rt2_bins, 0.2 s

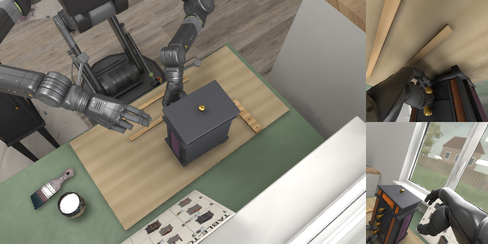R 619 -190 1088, 35 50 -79, 79 29 53, 60, tips 15 9 125, 24 84 125, 7 84 126, -10 40 66, -22 39 59. L 608 -11 849, 96 -24 -10, 19 34 92, 19, tips 15 -29 125, 23 -63 125, 6 -64 126, -10 -42 61, -22 -40 56. Base. Camera 1002 -327 1887, -34 26 -90, 59 80 1

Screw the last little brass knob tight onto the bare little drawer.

0 128 128 128 128 128 128 95 128 128 128 128 128 128 128 128 128 128 128 128 128 128 128 128 127 128 51 134 126 204 128 128 128 128 128 128 128 128 128 128 128 129 128 128 128 128 128 128
